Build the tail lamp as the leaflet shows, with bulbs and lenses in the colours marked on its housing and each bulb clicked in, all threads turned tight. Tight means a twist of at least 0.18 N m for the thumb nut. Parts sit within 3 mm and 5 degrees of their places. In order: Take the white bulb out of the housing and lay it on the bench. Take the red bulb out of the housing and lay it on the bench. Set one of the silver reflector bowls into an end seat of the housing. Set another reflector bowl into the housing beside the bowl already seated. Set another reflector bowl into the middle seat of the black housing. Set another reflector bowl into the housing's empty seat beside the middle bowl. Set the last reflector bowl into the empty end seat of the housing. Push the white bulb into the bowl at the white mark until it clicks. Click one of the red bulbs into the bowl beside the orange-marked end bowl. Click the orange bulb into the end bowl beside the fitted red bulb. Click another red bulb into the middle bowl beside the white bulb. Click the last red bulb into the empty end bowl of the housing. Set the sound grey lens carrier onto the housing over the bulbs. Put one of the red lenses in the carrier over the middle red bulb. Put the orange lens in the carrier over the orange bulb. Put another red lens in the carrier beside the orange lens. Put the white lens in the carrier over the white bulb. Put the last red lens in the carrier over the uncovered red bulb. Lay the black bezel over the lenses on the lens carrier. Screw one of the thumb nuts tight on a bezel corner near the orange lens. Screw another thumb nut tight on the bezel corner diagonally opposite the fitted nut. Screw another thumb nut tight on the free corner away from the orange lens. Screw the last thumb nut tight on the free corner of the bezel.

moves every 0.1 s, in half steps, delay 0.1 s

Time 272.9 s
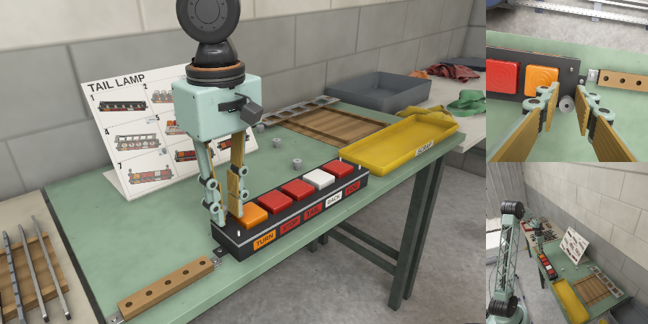C528 R486591376499600500422499437029e576429377

R468500527
R495500486
R525500453
R540500450
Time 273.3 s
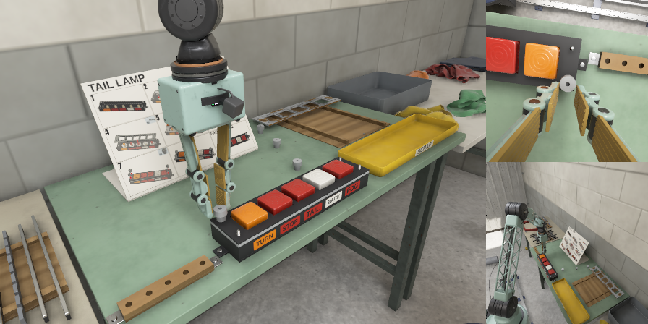C528 R482591380500600500422500437028e574430377

R533500475
R505500516
R475500549
R460500553
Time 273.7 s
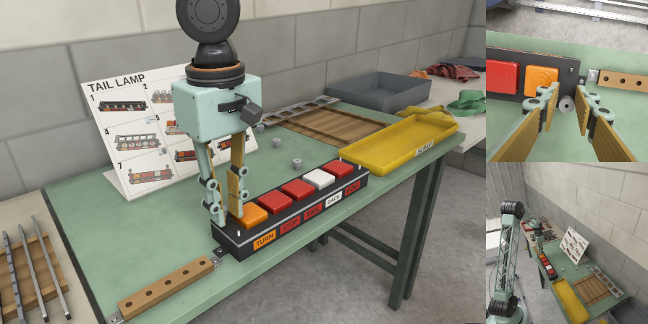C528 R486591376499600500422499437028e576429377

R468500527
R495500486
R525500453
R540500450
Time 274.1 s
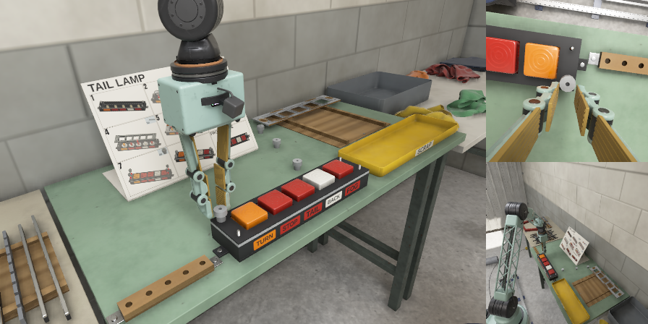C528 R482591380500600500422500437028e574430377

R533500475
R505500516
R475500549
R461500552
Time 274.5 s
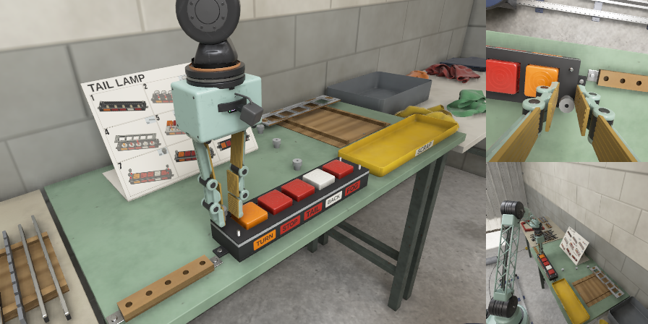C528 R486591377499600500422499437028e576429377

R468500527
R495500486
R523500455
R540500450
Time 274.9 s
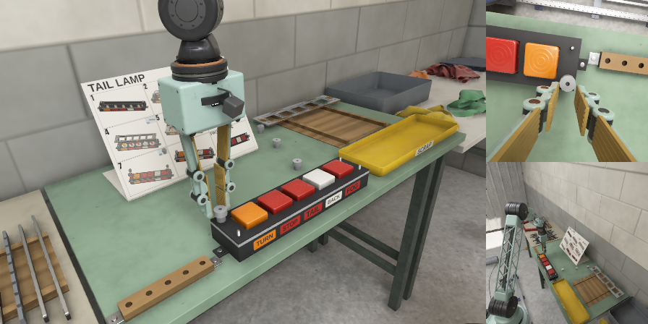C528 R482591380500600500422500437028e574430377

R533500475
R506500515
R475500549
R460500553
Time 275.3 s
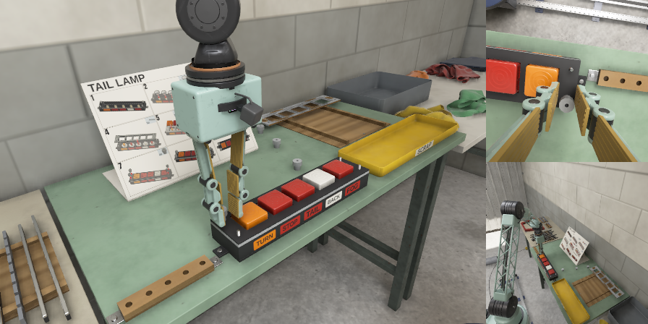C528 R486591376499600500422499437029e576429377

R468500527
R483500500
hold
hold
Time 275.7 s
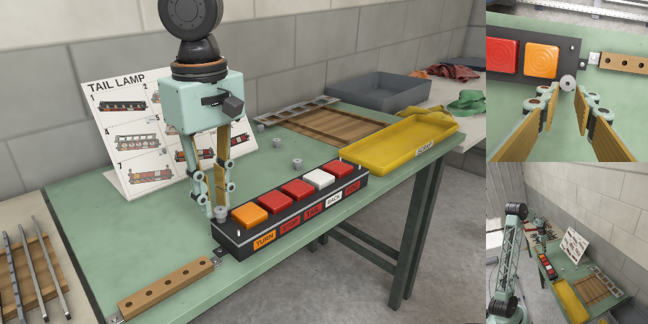C528 R481591382500600500422500437028e572432379

hold
R519500468
R539500445
R540500457
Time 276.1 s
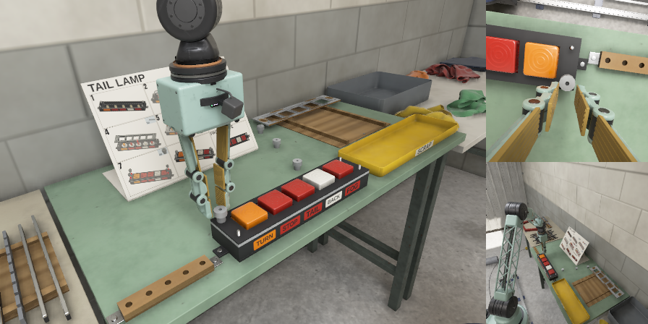C528 R483591379500600500422500437028e575430376

R522500496
R491500534
R465500554
R461500542
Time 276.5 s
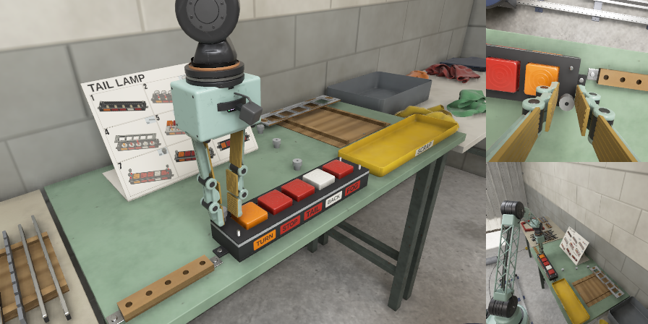C528 R485591378499600500422499437028e575430378

R479500506
R510500467
R536500448
R537500459
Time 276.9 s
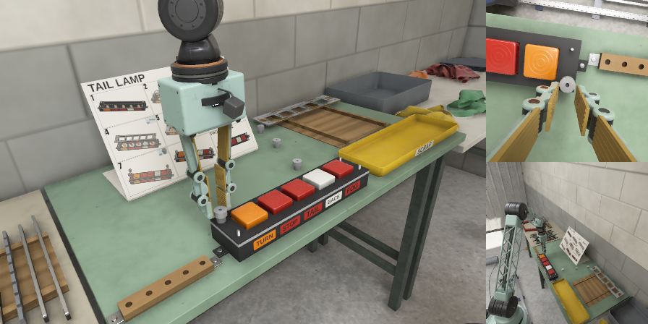C528 R484591379500600500422500437028e575430376

R524500495
R491500534
R465500554
R463500543
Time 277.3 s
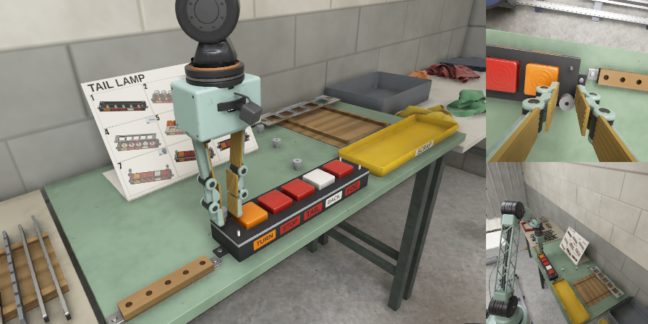C528 R485591378499600500422499437028e575430378

R478500507
R509500468
R535500446
R540500457
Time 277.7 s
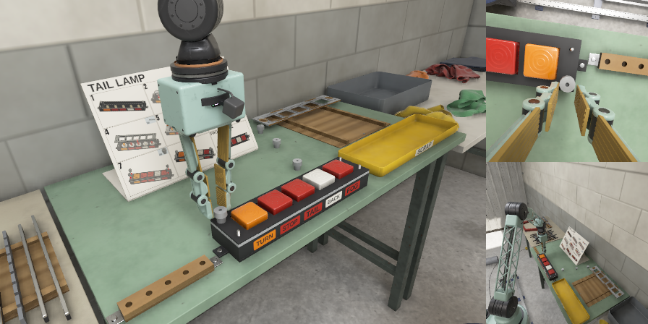C528 R483591379500600500422500437028e575430376

R526500491
R493500533
R468500554
R474502535
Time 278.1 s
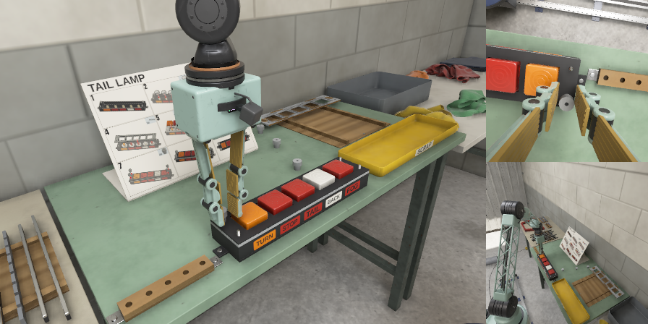C528 R485590378499600500423499437029e575430377

R499502496
R512500483
hold
hold
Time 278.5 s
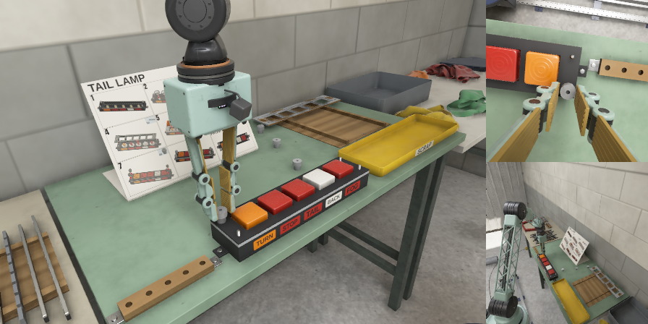C528 R484591379499600500422499438028e575430377

hold
R502500499500500497491
hold
R500500500
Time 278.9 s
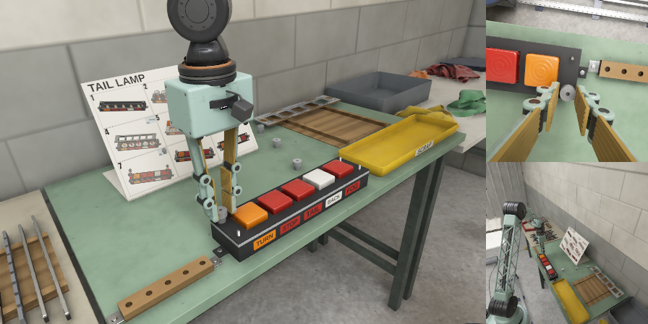C528 R484591378500600500422500438026e575430377

hold
R503500500500506500500
R503500500500534500493
R501500502500566500504
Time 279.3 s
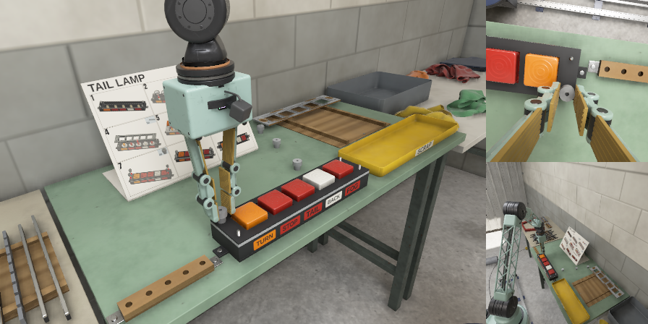C528 R484591378500600500420500440025e575430377

R501500502500582500500
R501500502500582500500
R501500502500568500500
R501500502500544500500
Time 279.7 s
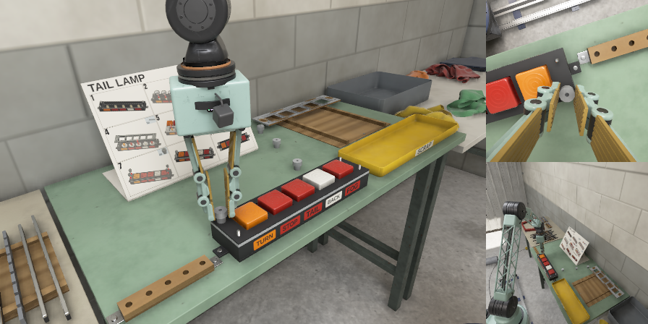C528 R484591378500600500401500490026e575430377

R501500502499522498500
hold
hold
R501498502500518500500
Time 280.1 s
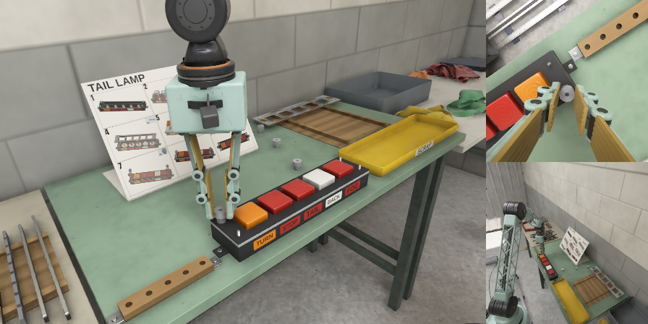C528 R484591378500600500400500504025e575430377

R501498502500534500500
R500498500500532500500
R500500500500518500500
hold
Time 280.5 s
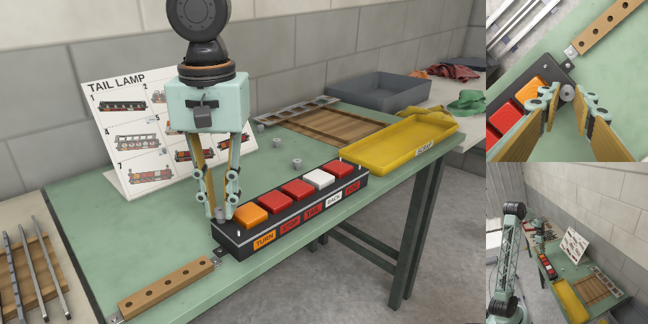C528 R484591379500600500402500521025e575430377

R500500500500504500500
hold
hold
R500500500500504500510
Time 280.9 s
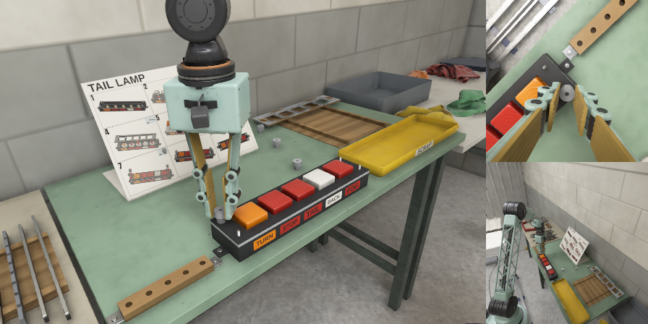C528 R484591379500600500402500522024e575430377

hold
R500500500500502500500
hold
R500494500
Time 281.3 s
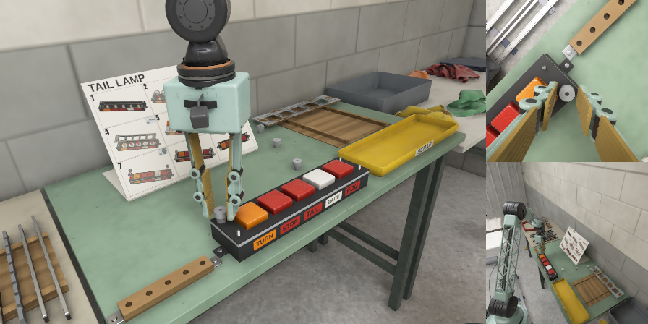C528 R484591379500600500403500523035e575430377

R500472500
R501446502
R502426506
R502418513
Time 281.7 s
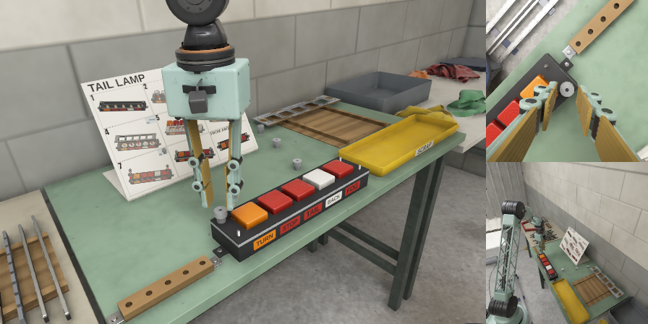C528 R484579379499600500403499523035e580426377

R504414525
R508418537
R511430557
R514444578500498497503
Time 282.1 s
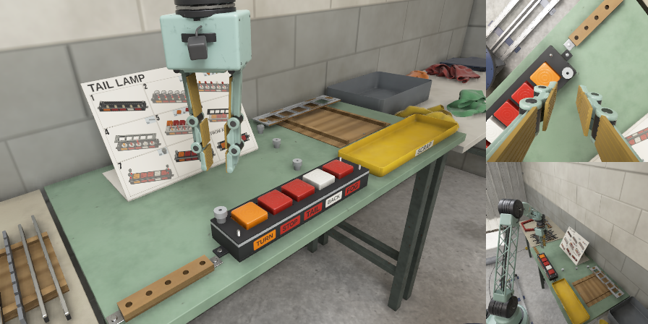C528 R486563388499600500403499523035e589421380

R517466595
R518484607502498499500
R519496611
R520498613502498499500
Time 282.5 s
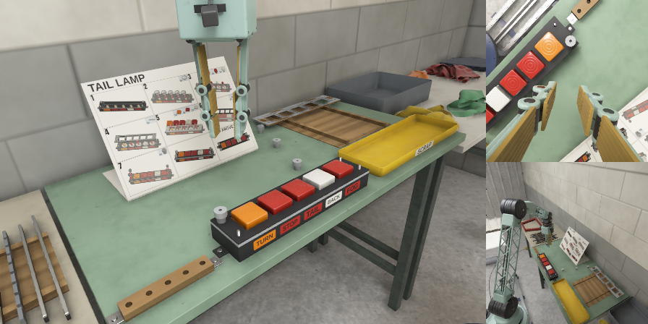C528 R489559407500600499402500522038e592419389

R520500613
R521502614503498500503
R521502614504498499500
R522502612504498499504
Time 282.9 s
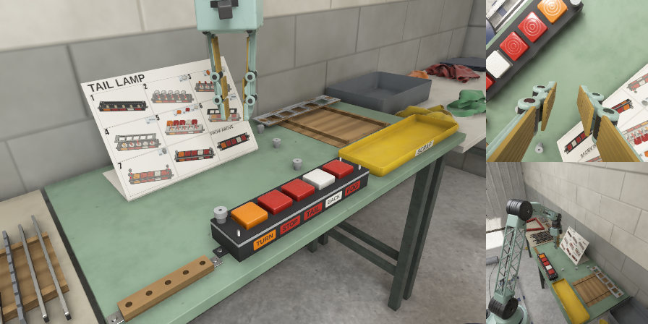C528 R493559431499600498402500520038e594420400

R519502611
R520502613504498499500
R520502613
R522502612504498499500
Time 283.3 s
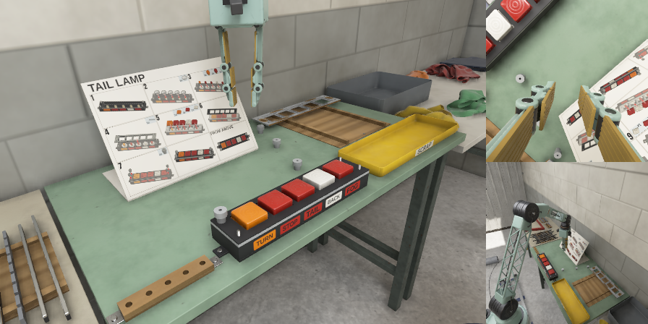C528 R497559454500600499402500519042e594422411

R520500613503498500500
R520502613503498500504
R520502613504498499500
R522502612504498499505
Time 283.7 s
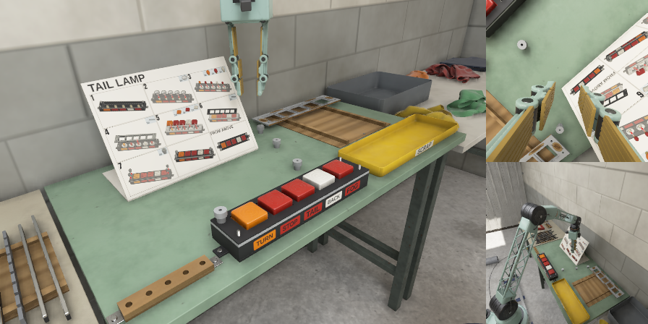C528 R501559477500600499402500517042e594426422

R520504613
R520510613503498500506
R517528602
R516552594504498499500
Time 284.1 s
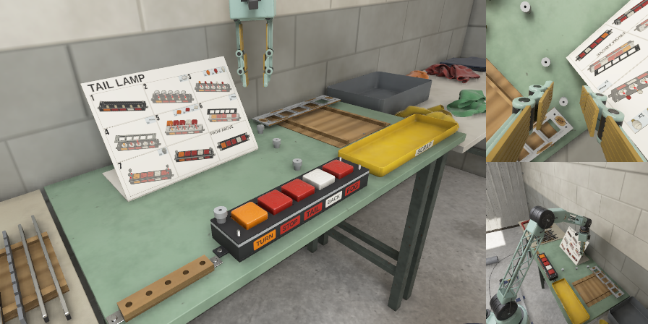C528 R505561500499600498401500516048e593432435

R513578573
R509594556
R507606535
R503608523
